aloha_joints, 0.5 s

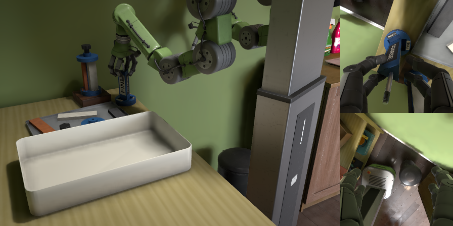R joints 13 -30 93 56 75 -156 135, 457 -250 146, 7 11 -99, 23 -97 -9, 126, tips 18 -74 147, 18 74 147, -18 74 147, -18 -74 147. L joints 0 -7 59 74 122 151 33, 538 178 135, 21 -8 -97, -5 99 -9, 33, tips 18 24 146, 18 -25 146, -18 -26 146, -18 24 145. Torso joints 684. Base. Camera -529 1033 580, 62 -66 -42, -73 -68 0
[0.000, -0.116, 1.034, 1.284, 2.135, 2.632, 0.582, 0.26, 0.018, 0.024, 0.146, 0.018, -0.025, 0.146, -0.018, -0.026, 0.146, -0.018, 0.024, 0.145, 0.222, -0.530, 1.628, 0.975, 1.311, -2.725, 2.358, 1.00, 0.018, -0.074, 0.147, 0.018, 0.074, 0.147, -0.018, 0.074, 0.147, -0.018, -0.074, 0.147, 0.684, 0.000, 0.000, 0.000]

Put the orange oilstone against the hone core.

[0.007, -0.132, 1.121, 1.236, 2.083, 2.696, 0.523, 0.37, 0.018, 0.031, 0.146, 0.018, -0.031, 0.146, -0.018, -0.030, 0.147, -0.018, 0.031, 0.147, 0.222, -0.530, 1.628, 0.975, 1.311, -2.725, 2.358, 1.00, 0.018, -0.074, 0.147, 0.018, 0.074, 0.147, -0.018, 0.074, 0.147, -0.018, -0.074, 0.147, 0.685, 0.000, 0.000, 0.000]
